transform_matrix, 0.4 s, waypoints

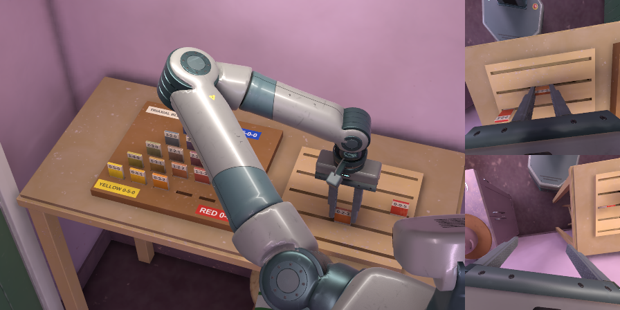R 681 -21 241, 0 0 -100, 0 100 0, 128. L 435 344 63, 0 -1 -100, -28 96 -1, 37. Base. Camera -500 -86 1316, 54 43 -72, 59 -81 -3
right matrix: -1.000 0.001 -0.002 0.681 0.001 1.000 -0.002 -0.021 0.002 -0.002 -1.000 0.241; gripper: 0.128
left matrix: -0.959 -0.284 0.003 0.435 -0.284 0.959 -0.007 0.344 -0.001 -0.008 -1.000 0.063; gripper: 0.037
base: 0.000 0.000 0.000

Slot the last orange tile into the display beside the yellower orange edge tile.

right matrix: -1.000 0.000 -0.002 0.681 0.000 1.000 -0.001 -0.021 0.002 -0.001 -1.000 0.241
left matrix: -0.959 -0.284 0.002 0.434 -0.284 0.959 -0.008 0.348 0.000 -0.009 -1.000 0.104; gripper: 0.028
